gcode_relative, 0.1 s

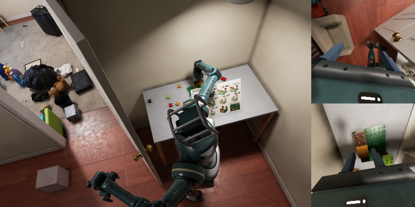R 73 -753 107, 0 0 -100, -53 85 0, 47. L 431 367 491, 0 0 -100, 0 -100 0, 110. Base. Camera -2 508 1625, 23 -52 -82, -97 -20 -14

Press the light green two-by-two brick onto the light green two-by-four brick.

T1 G91 G1 X11.7 Y6.5 Z9.2 A0.0 B-0.1 C-1.0 S47.3
